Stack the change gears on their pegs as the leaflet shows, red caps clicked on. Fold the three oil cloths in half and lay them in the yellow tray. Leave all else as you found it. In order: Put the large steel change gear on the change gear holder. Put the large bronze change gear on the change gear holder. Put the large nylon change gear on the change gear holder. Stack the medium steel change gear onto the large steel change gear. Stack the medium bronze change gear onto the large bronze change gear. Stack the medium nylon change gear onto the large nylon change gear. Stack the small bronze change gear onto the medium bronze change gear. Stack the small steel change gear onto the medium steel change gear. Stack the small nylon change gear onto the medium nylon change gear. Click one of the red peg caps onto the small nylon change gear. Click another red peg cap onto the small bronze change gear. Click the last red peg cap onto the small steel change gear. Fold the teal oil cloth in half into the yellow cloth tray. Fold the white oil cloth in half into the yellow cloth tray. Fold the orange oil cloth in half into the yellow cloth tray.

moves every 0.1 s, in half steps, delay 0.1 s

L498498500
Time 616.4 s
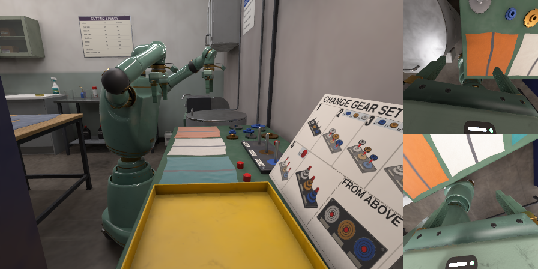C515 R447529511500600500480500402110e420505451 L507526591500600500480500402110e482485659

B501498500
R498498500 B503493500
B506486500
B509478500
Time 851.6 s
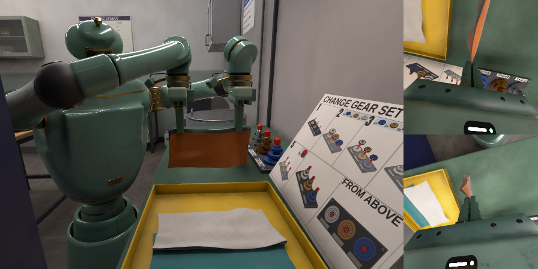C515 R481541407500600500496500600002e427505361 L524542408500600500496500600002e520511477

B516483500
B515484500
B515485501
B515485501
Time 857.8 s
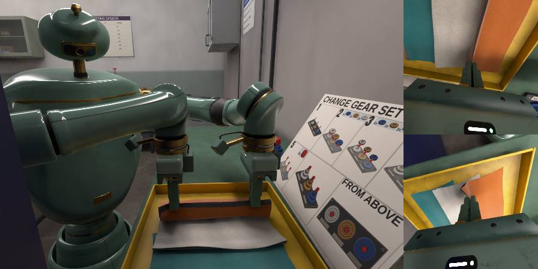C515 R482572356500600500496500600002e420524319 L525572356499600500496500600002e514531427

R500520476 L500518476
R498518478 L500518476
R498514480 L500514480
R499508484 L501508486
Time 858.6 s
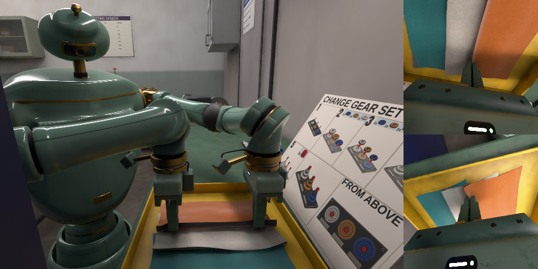C515 R482576348500600500496500600002e417528316 L525577349500600500496500600002e509533419

hold
R500498500
hold
hold
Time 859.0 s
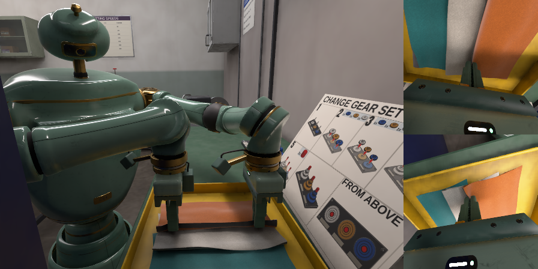C515 R483576348500600500496500600002e417528316 L525577349500600500496500600002e509533419

R498498500500500500512 L500496500500500500512
R498496498500500500524 L500496496500500500524
R499496494 L499496494
R499496492500500500504 L499496492500500500504
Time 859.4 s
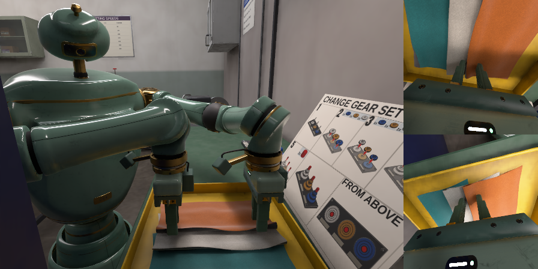C515 R482576347500600500496500600026e417527316 L525577348500600500496500600026e508532418

R499496490 L499494490
R499494490500500500504 L499494490500500500504
R499488490 L499488490
R499480494500500500508 L499480494500500500508
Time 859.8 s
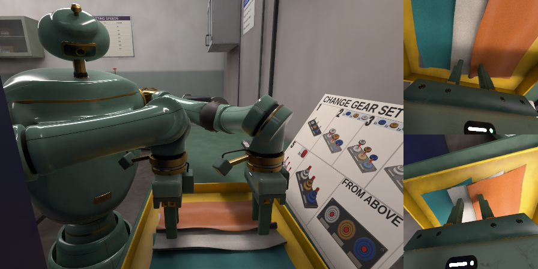C515 R483575345500600500496500600034e416526315 L525575346500600500497500600034e506531415

R500464500 L498464498
R499450506500500500516 L499450506498500500516
R498436522 L498436522
R500428542500500500522 L498428542500500500522
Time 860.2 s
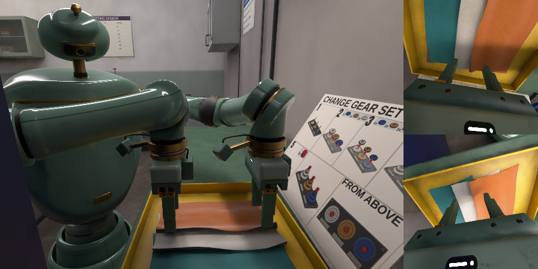C515 R482565347500600500496500600058e417520316 L525566347500600499496500600058e508526416

R499426562 L497426562
R497432577500500500520 L497432577500500500520
R497442587 L496442589
R496450593500500500510 L494450597502500502510
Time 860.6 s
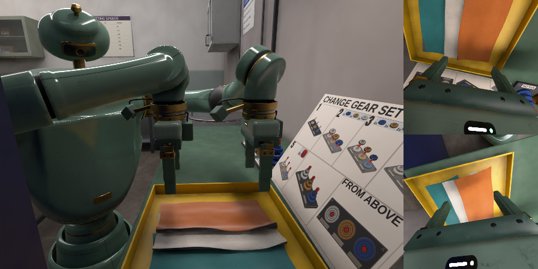C515 R482551362501600500496500600100e422511323 L525551362501600499497501600100e517519432

R496460597e537478551 L494460599
R496468595e537486553 L494468595
R497478581e530492548 L495478583e515470583
R498484564 L496486567
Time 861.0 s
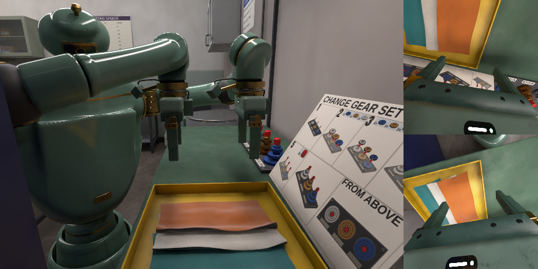C515 R481544381500600500496500600110e429507333 L524544381501600499497501600110e522513451

R498492542 L498492544
R498496524 L498496526
R499498510 L499498512
L499498506
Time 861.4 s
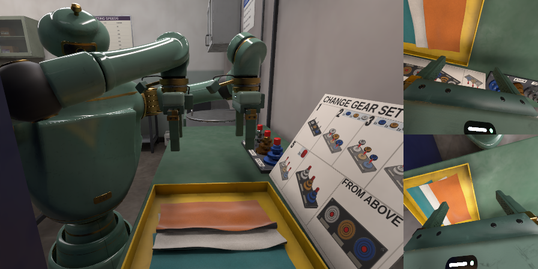C515 R481543387500600500496500600110e431506337 L524543388500600500497500600110e522511457

hold
hold
hold
hold
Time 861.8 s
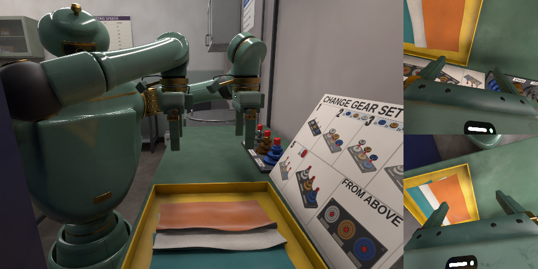C515 R481543388500600500496500600110e431506337 L524543388500600500497500600110e522511458

hold
hold
hold
hold
